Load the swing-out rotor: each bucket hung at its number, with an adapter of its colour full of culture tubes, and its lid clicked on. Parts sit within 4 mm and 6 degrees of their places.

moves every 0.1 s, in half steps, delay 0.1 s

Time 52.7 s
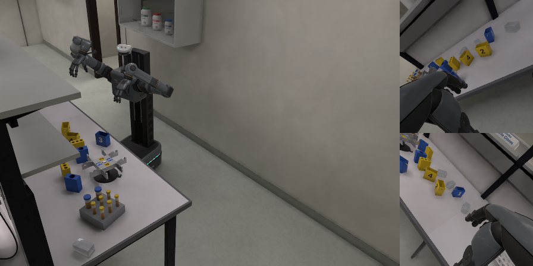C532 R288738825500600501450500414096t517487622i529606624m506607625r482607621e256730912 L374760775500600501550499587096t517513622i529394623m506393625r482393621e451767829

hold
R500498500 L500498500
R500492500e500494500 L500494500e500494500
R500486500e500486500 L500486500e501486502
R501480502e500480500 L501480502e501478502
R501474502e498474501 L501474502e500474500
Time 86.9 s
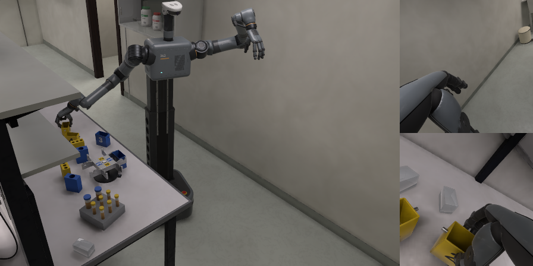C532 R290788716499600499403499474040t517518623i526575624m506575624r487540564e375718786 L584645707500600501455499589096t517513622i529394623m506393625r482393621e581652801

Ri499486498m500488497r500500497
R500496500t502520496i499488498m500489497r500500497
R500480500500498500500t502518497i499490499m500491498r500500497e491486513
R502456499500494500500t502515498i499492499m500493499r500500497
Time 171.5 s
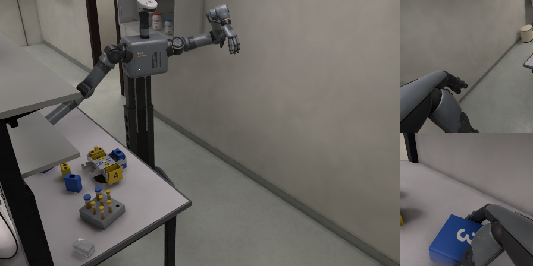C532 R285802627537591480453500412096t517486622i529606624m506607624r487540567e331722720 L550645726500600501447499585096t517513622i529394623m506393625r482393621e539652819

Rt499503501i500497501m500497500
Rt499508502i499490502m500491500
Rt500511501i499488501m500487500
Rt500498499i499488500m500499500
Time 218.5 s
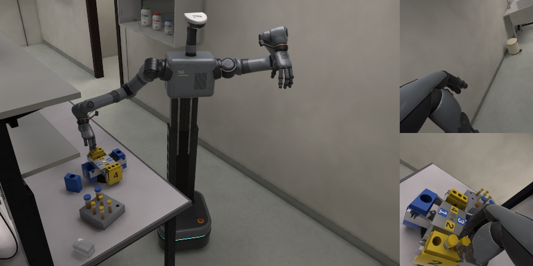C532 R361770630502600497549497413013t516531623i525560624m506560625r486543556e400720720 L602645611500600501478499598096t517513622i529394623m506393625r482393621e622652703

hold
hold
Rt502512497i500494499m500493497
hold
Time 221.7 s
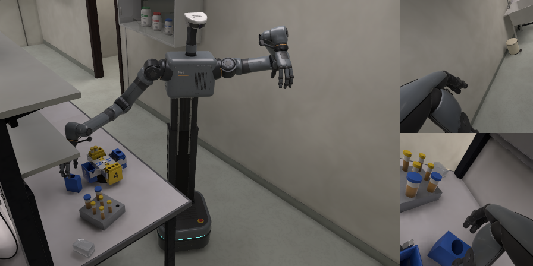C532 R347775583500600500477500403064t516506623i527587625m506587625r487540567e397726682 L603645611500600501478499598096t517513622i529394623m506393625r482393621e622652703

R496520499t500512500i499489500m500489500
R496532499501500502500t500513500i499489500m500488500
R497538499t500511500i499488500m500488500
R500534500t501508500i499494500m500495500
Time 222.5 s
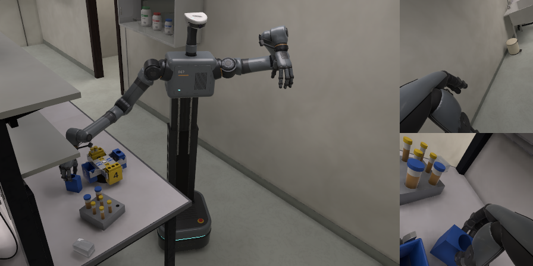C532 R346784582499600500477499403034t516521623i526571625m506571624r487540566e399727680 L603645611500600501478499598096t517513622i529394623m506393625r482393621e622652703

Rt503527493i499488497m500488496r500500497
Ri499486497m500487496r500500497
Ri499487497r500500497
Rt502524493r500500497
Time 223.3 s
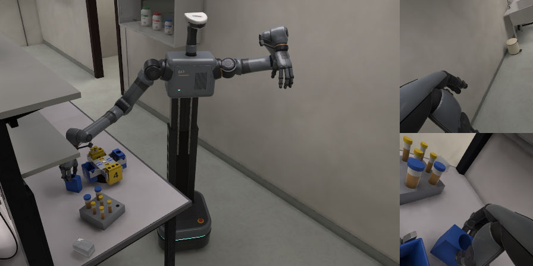C532 R346784582499600500477499403032t516521623i526570624m506570624r487541558e399727680 L603645612500600501478499598096t517513622i529394623m506393625r482393621e622652703

R500478500499502498500t502519496m500491497
R498448501500510500500t502518496r500501499
R501416504500520500500
R509394510500530500500
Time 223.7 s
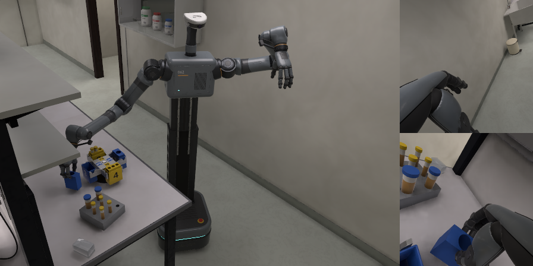C532 R346771583499600500467499406033t516521623i526570625m506570624r487542557e398727683 L602645611500600501478499598096t517513622i529394623m506393625r482393621e622652703

R515384516500540500500
R525394526500544500500e522516510
R539420538500542500500r500501500
R553454550500538500500
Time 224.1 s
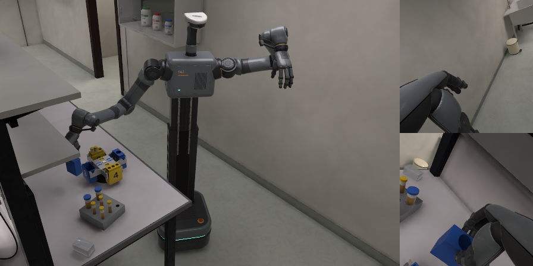C532 R352752588499600499442498418033t516521623i526570625m506570624r486542556e403730686 L603645611500600501478499598096t517513622i529394623m506393625r482393621e622652703

R561484561502534499500i499492498
R555506556502524499500m500491498
R537520537502514499500
R518520517502508499500
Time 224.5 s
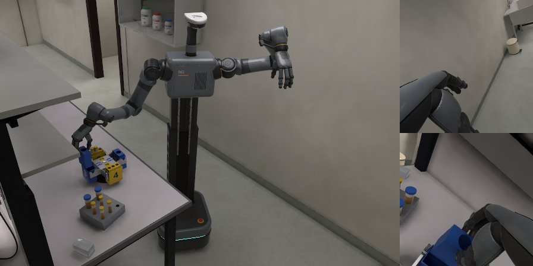C532 R363752600499600499427498432033t516521623i526570625m506570625r486543557e413735695 L603645612500600501478499598096t517513622i529394623m506393625r482393621e622652703

R506512505
hold
Rt501517496
hold
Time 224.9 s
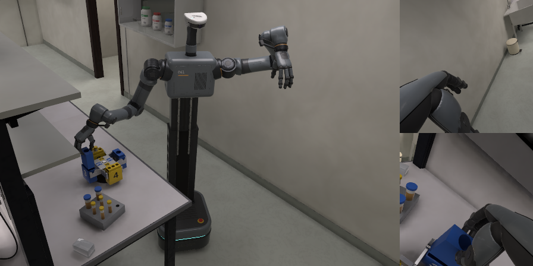C532 R363754600499600499427499432033t516521623i526570625m506570625r486543557e414736696 L602645611500600501478499598096t517513622i529394623m506393625r482393621e622652703

R501504502501498502500
R500518500503496503500
R499526498503498503500
R499524498
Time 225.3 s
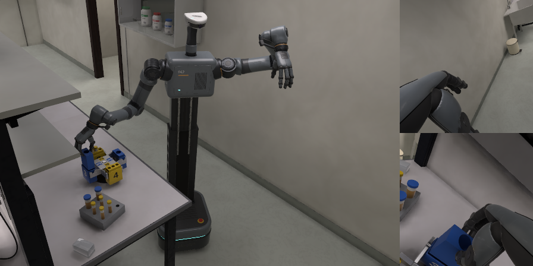C532 R363757600497600501428498431033t516521623i526570625m506570625r486543557e414736696 L603645611500600501478499598096t517513622i529394623m506393625r482393621e622652703

R500528500
R501538502
R501546502
R501548502
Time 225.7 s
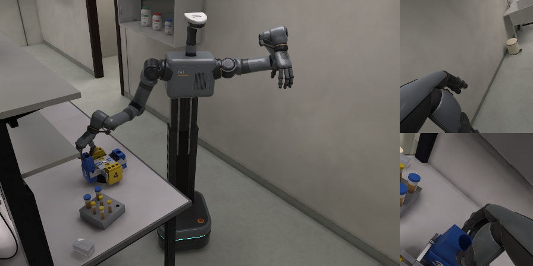C532 R363765600497600501428499431033t516521623i526570625m506571625r486543557e416736697 L602645611500600501478499598096t517513622i529394623m506393625r482393621e622652703

R500550500
R500550500501500502500
R500540500
R500524500
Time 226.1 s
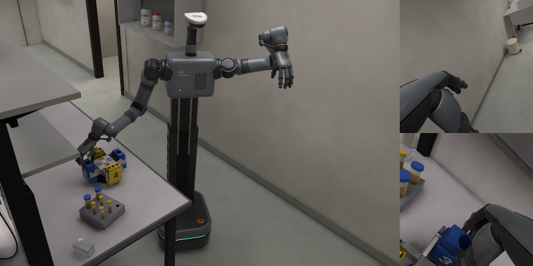C532 R363776600496600501428498431033t516521623i526570625m506571625r486543557e419737698 L602645611500600501478499598096t517513622i529394623m506393625r482393621e622652703

R502512499
hold
hold
Rt502518496m500490496
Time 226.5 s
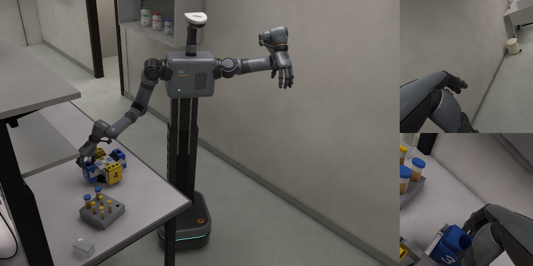C532 R363777600496600501428498431033t516521623i526570624m506570625r486543557e419737698 L603645611500600501478499598096t517513622i529394623m506393625r482393621e622652703

hold
R498504501t501509498i500496499m500495498
Rt500501500i500501500m500500501
Rt500499500m500501500
Rt500499500i500502500m500502500
R500494500t500498500i500502500m500502500
R500474500t500498500i500503500m500503500
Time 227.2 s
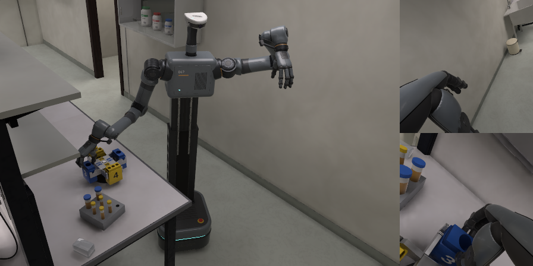C532 R363777600496600501428498431037t516519623i526573624m506573625r486543557e419737698 L603645611500600501478499598096t517513622i529394623m506393625r482393621e622652703

R503460484500498500500t500492500i501508500m500509500r500499504
R512456457499494498500t501490500i501511500m500512500r500498506e477496467
R521462426499490498500r500498507e474496443
R530476401499488498500r500499505e480494420
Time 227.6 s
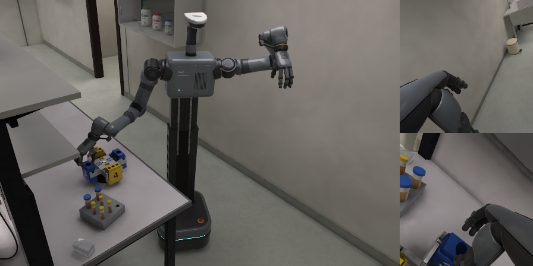C532 R365769593497600501430498429055t516511623i527582625m506583625r487541561e415737691 L603645612500600501478499598096t517513622i529394623m506393625r482393621e622652703

R532490386499484498500r500499504
R533496383499482498500
R533498385499482498500
R533498385497482499500
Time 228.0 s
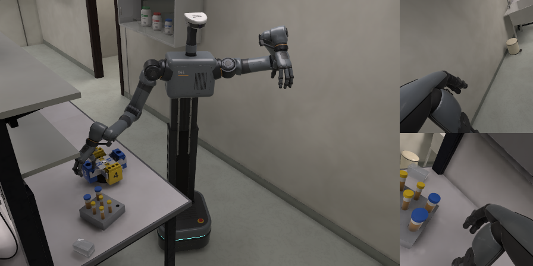C532 R373767565499600501440500420060t517508623i527585624m506586625r487540566e413733670 L602645611500600501478499598096t517513622i529394623m506393625r482393621e622652703

R533500389497484499500
R529504399497486499500
R523506420497490499500
R517508447
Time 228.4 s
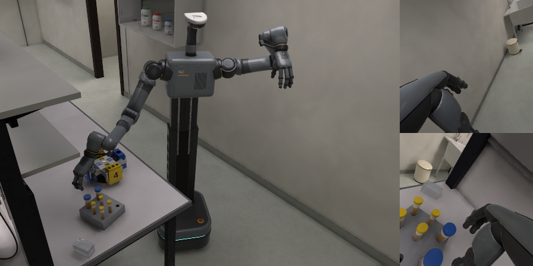C532 R379767544500600500449500414060t517508623i527585624m506586625r487540566e414726651 L603645611500600501478499598096t517513622i529394623m506393625r482393621e622652703

R510508472498498501500
R503504491
hold
hold
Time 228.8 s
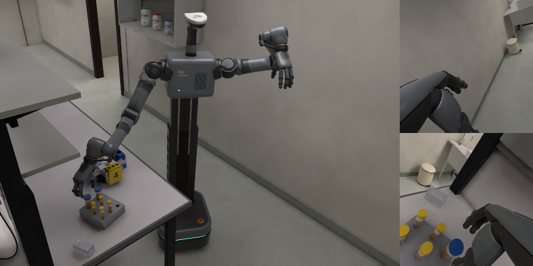C532 R380768540499600500449500414060t517508623i527585624m506586625r487540566e415725648 L603645611500600501478499598096t517513622i529394623m506393625r482393621e622652703

hold
R499514498t500507500i499494500m500494499
R499530496t500513500i499488500m500489499
R501538497t500513500i499488500m500488500
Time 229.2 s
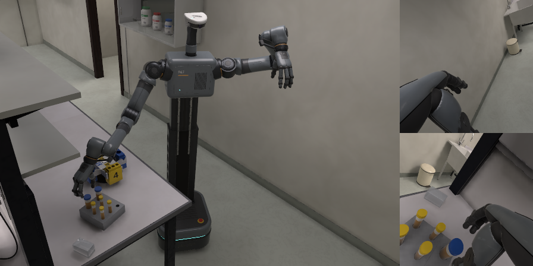C532 R380771540499600500449499414048t517514623i526579625m506580624r487540566e416725648 L603645611500600501478499598096t517513622i529394623m506393625r482393621e622652703

R500538500t500511500i499488500m500488500
R501530502t500508500i500495500m500495500
R501518502t500502500i500496500m500495500
R501508502t501502499m500498499
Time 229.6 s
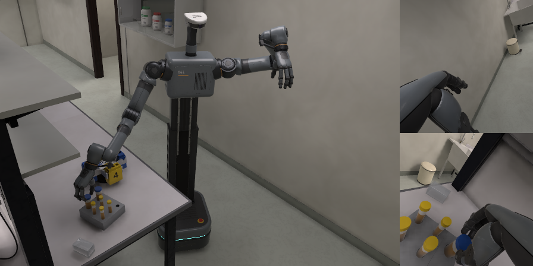C532 R380778540499600499450499414029t517524624i526569625m506570625r487540566e417725647 L603645611500600501478499598096t517513622i529394623m506393625r482393621e622652703

Rt501513497i499492498m500493498r500500498
R500504500t502524493i499488497m500489496r500500497
Rr500500497
Rt502523493i499487497m500488496r500500497
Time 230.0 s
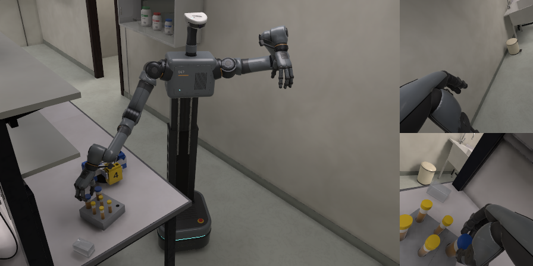C532 R380778540499600499449499414026t516526623i525567624m506569624r487540564e417725647 L603645611500600501478499598096t517513622i529394623m506393625r482393621e622652703

Rt502521494i499488497r500500497
R500498500t502518495i499490497m500490497r500500497
R498482501t502516496i499492498m500491498r500500497
R498460501t502514497i499493498m500492498
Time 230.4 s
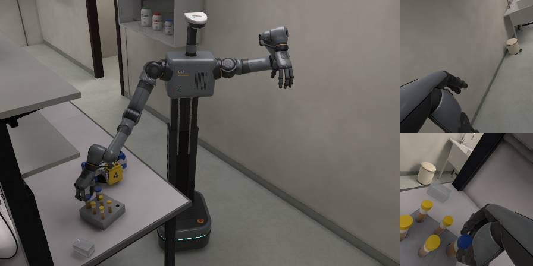C532 R380778540499600500449499414026t516525623i525566625m506568624r487540560e416725647 L603645611500600501478499598096t517513622i529394623m506393625r482393621e622652703

R498426501t502512497i500494498m500493498r500501498
R498398507500498500500t502510498i500494499m500494498r500501498
R493384523499494498500t501509498i500495499m500495498
R487388546499490498500r500501499
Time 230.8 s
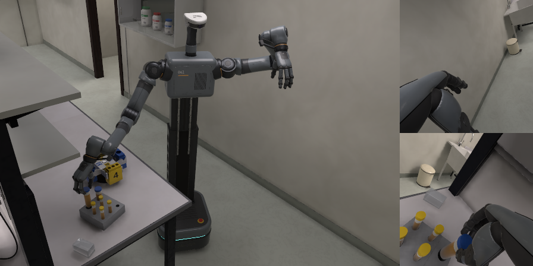C532 R380757542500600499451499413027t517524623i525567625m506568625r487541557e413725649 L603645611500600501478499598096t517513622i529394623m506393625r482393621e622652703

R477412576500488500500
R471438601500486500500r500502499
R467464617502486499500t500510498
R465484624502486499500e475518602
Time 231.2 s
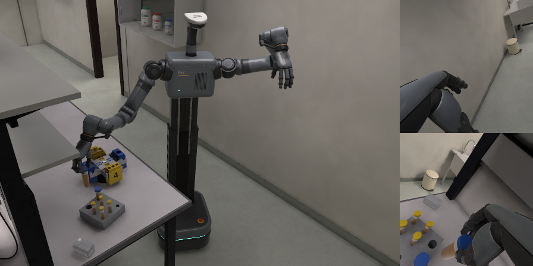C532 R375743558499600498459498409027t517524623i525567625m506568624r486543556e407729665 L603645611500600501478499598096t517513622i529394623m506393625r482393621e622652703

R466498626502486499500e481516606
R465502624502486499500
R468506614500490500500
R471512603500492500500
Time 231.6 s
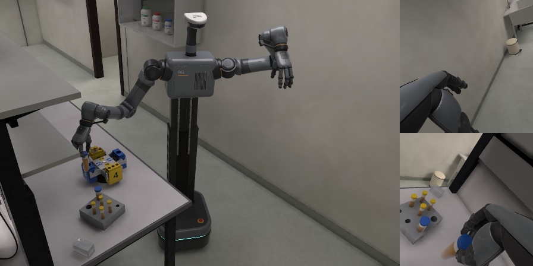C532 R367742588499600498469498405027t516524623i525567625m506568624r486543556e405732687 L602645611500600501478499598096t517513622i529394623m506393625r482393621e622652703

R479518575501494497500
R488518543501496497500
R493512519
hold
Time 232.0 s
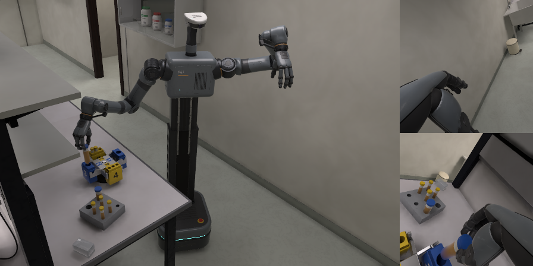C532 R364745600500600498472498404027t516524623i525567625m506568624r486543556e407732697 L602645612500600501478499598096t517513622i529394623m506393625r482393621e622652703

hold
hold
R504502501503500503500
R504508501504500505500
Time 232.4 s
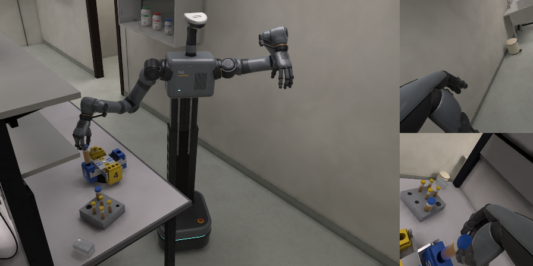C532 R364746600500600499472499404027t516524623i525567625m506568624r486543556e407732697 L603645611500600501478499598096t517513622i529394623m506393625r482393621e622652703

R503518501501500504500
R502530499
R502544499
R500552500
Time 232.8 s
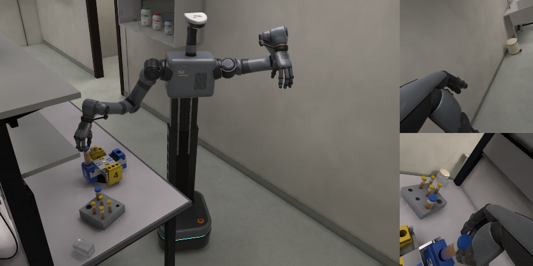C532 R364753600498600500472499404027t516524623i525567625m506568624r486543556e409733698 L603645611500600501478499598096t517513622i529394623m506393625r482393621e622652703

R500556500
R501556502
R501556502
R500552500
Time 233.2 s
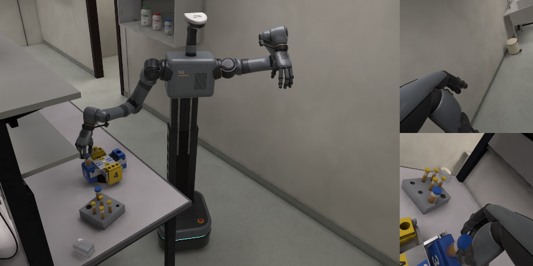C532 R364764600498600500472500404027t516524623i525567625m506568624r486543556e412734700 L602645611500600501478499598096t517513622i529394623m506393625r482393621e622652703

R500536500
R500520500t502511498
R500508500
hold
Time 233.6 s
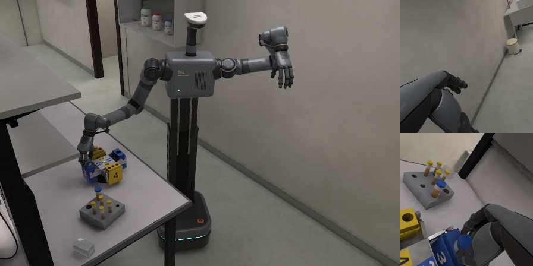C532 R364770600497600500472499404027t517524623i525567625m506568624r486543556e413735700 L603645611500600501478499598096t517513622i529394623m506393625r482393621e622652703

hold
Rt501511498
Rt501508498i500496499m500496499
R500504500t500503500i500499500m500499500
Rt500499500i500501500m500501500
R501504502t500499500i500501500m500501500
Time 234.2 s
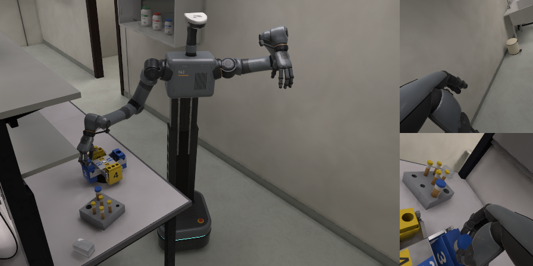C532 R364770600497600500472499404028t517523623i525567625m506569624r486543556e414735700 L603645611500600501478499598096t517513622i529394623m506393625r482393621e622652703

R501500502t500498500i500502500m500502500
R500484500t500498500i500503500m500503500
R498468501t500495500i501507500m500506500r500499502
R498462501t500493500i501509500m500507500r500498505
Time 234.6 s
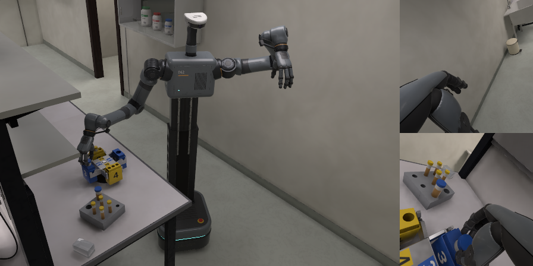C532 R364768600497600500472499404033t517521623i526570625m506572624r486543556e413735700 L602645611500600501478499598096t517513622i529394623m506393625r482393621e622652703

R500464500m500506500r500497506
R500478500t500497500r500498506
Rr500499505
R499500498r500500504
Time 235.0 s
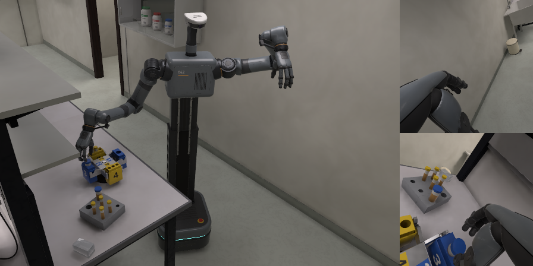C532 R364762600497600500472499404047t517515623i526578625m506579625r487540563e411734700 L603645611500600501478499598096t517513622i529394623m506393625r482393621e622652703

hold
R500500500
hold
B502500503
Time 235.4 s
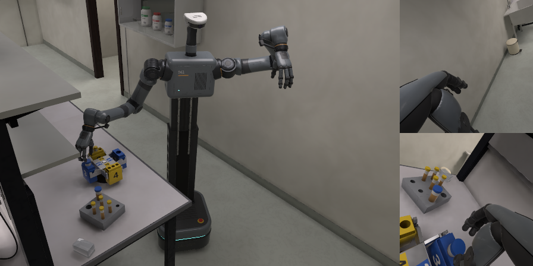C532 R364762600497600500472499404047t516515623i526578625m506579625r487540566e411734700 L603645611500600501478499598096t517513622i529394623m506393625r482393621e622652703

B507500510
B514500522
R505500494 B521501534
L508504491 B528501545
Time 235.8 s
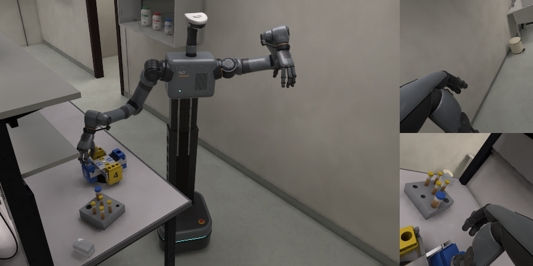C532 R372762588498600499478499403047t516515623i526578625m506579625r487540566e414734690 L609645614500600501472499596096t517513622i529394623m506393625r482393621e624652705

R506500492 B534502553
R505500494 L507504496 B539502559
L504502501 B543503566
B546503571
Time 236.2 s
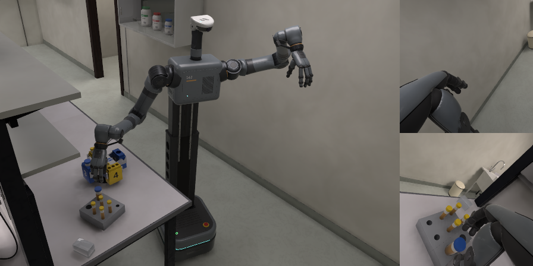C532 R404762551498600499496499400047t516515623i526578625m506579625r487540566e425734659 L632645620500600501455499589096t517513622i529394623m506393625r482393621e629652714

B548503574
R504500501 B549504575
B549504577
B548504574
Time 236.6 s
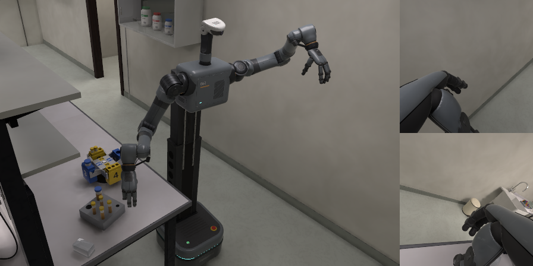C532 R453763514498600499520500402047t516515623i526578625m506579625r487540566e448734624 L658645635499600501435499576096t517513622i529394623m506393625r482393621e633652726

B547503569
B543503565
B539503560
B534502552
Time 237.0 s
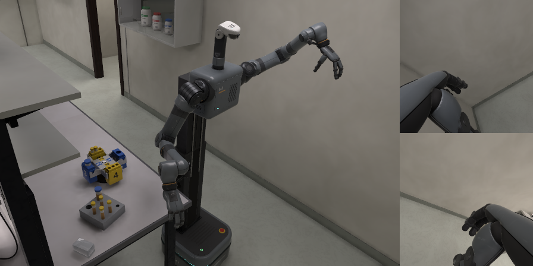C532 R507763490498600499541500409047t516515623i526578625m506579625r487540566e474734599 L680646654499600501420499559096t517513622i529394623m506393625r482393621e634652736

R495498504 B528502540
R494498502 L494498502 B521501531
B514501521
R492498500 L492496500 B507501511
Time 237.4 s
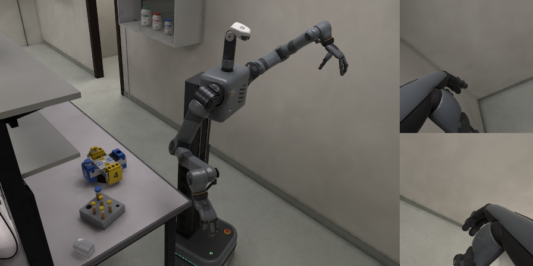C532 R528762484498600498549500413047t516515623i526578625m506579625r487540566e489734588 L687646662499600501415499553096t517513622i529394623m506393625r482393621e634652741

R490500501 L493496498 B503501502
R492500502 B504501495
L496498501 B508501487
B514501478
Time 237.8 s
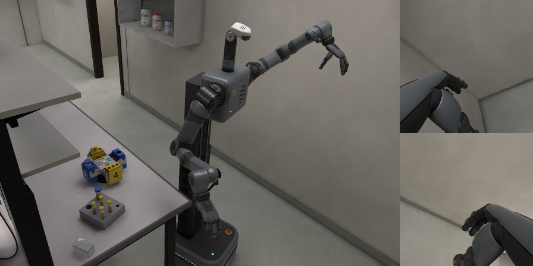C532 R526762483498600498547499412047t516515623i526578625m506579625r487540566e490734587 L687645658500600500416499554096t517513622i529394623m506393625r482393621e638652738

R505502496 L508504493 B519500468
L510504491 B523500459
R501502496 B527499451
B531499445
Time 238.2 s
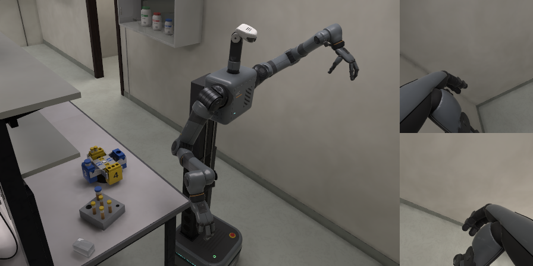C532 R518762479498600498539499408047t516515623i526578625m506579625r487540566e491734587 L696646639499600501421499562096t517513622i529394623m506393625r482393621e653652722

L497498497 B535498438
R497502499 B538498433
R499502498 B541497427
B544496424
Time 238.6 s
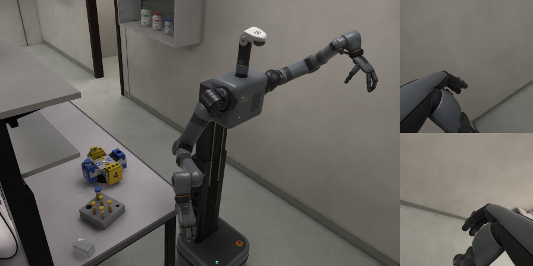C532 R499762476498600499521499402047t516515623i526578625m506579625r487540566e492734586 L703645600499600501434499575096t517513622i529394623m506393625r482393621e676652689

R499502498500502500500 B547496420
L496500495 B549495420
B550495418
B551495417
